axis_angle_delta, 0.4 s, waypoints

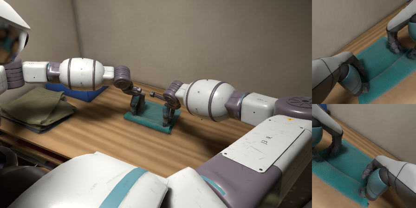R 751 -84 38, -16 5 -99, 99 5 -15, 29, tips 22 33 153, 30 82 154, 6 82 155. L 762 97 37, -15 -4 -99, -98 13 15, 29, tips 22 -33 153, 30 -83 154, 6 -82 155. Base. Camera 18 -248 683, 77 24 -58, 36 -93 9

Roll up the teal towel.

right position: 0.0 0.0 0.0; gripper: 3.1; thumb: -0.1 -0.1 0.0; index: 0.0 0.0 0.0; middle: 0.0 0.2 0.0
left position: -0.1 0.0 1.8; rotation: -0.02 -0.98 -0.18 8.0; gripper: 3.1; thumb: 0.0 0.1 0.1; index: 0.0 0.0 0.0; middle: 0.0 -0.2 0.0
base: 0.0 0.0 0.0
